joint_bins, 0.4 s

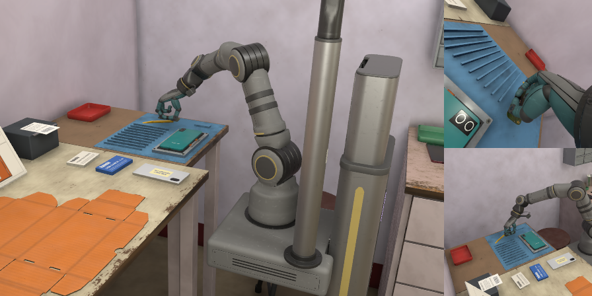R joints 16 19 -27 95 50 50 -71, 491 -228 30, 3 4 -100, 100 9 4, 0, tips 14 30 91, 15 48 92, 6 37 57. Torso joints 340. Base. Camera -214 1134 581, 32 -86 -39, -93 -36 3

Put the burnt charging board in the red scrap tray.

122 153 142 97 151 95 138 0 128 128 128 128 128 128 128 128 128 128 128 128 128
